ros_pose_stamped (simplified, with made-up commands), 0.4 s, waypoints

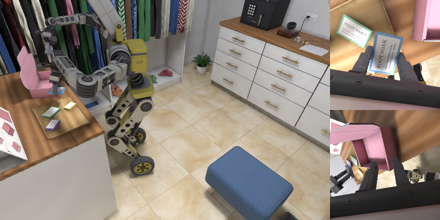R 500 -201 1008, 22 62 -75, -2 -76 -64, 30. L 419 189 958, 27 -5 -96, -23 -97 -1, 49. Base. Camera 140 1350 1676, -23 -74 -63, -96 26 4
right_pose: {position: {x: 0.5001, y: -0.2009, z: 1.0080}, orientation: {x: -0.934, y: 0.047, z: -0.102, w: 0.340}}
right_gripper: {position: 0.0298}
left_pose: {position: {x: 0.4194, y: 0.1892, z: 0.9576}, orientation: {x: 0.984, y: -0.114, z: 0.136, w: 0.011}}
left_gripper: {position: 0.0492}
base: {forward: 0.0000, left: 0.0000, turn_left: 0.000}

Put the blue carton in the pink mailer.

right_pose: {position: {x: 0.5002, y: -0.2012, z: 1.0075}, orientation: {x: -0.934, y: 0.047, z: -0.102, w: 0.340}}
left_pose: {position: {x: 0.4963, y: 0.0463, z: 0.9446}, orientation: {x: 0.990, y: -0.016, z: 0.139, w: 0.001}}
left_gripper: {position: 0.0392}
